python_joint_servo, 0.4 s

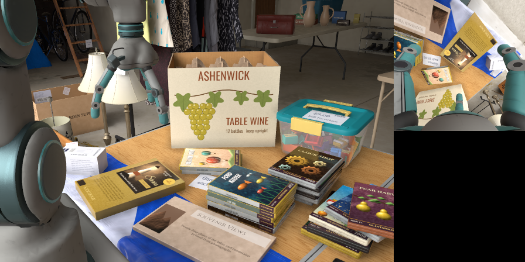R joints -49 2 15 98 1 64 -47, 394 332 255, -1 1 -100, -11 99 1, 184, tips 0 -104 179, 90 52 179, -90 52 179. Camera -41 -441 548, 58 72 -38, 77 -64 -2
arm.servo_j([-0.858, 0.043, 0.262, 1.715, 0.010, 1.120, -0.825])
arm.gripper.move(0.184)
arm.move_thumb(0.000, -0.104, 0.179)
arm.move_index(0.090, 0.052, 0.179)
arm.move_middle(-0.090, 0.052, 0.179)

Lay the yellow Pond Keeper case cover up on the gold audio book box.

arm.servo_j([-0.671, 0.045, 0.293, 1.744, 0.002, 1.057, -1.042])
arm.move_thumb(0.000, -0.104, 0.178)
